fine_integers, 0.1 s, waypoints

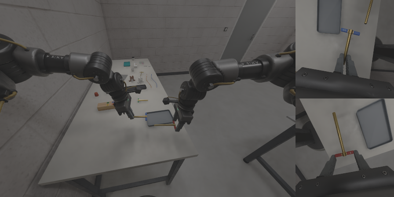R 450 -148 958, 1 12 -99, 100 0 1, 53. L 489 83 979, 1 -28 -96, -100 -3 0, 9. Base. Camera 136 0 1377, 78 0 -62, -1 -100 0
44995,-14815,95825,-21598,-21685,-1322,5295,48875,8313,97935,21042,-20408,2974,857,0,0,0

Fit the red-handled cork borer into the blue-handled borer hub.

44983,-13710,95785,-21499,-21658,-1360,4305,48467,6854,97995,20811,-20616,2868,0,0,0,-1
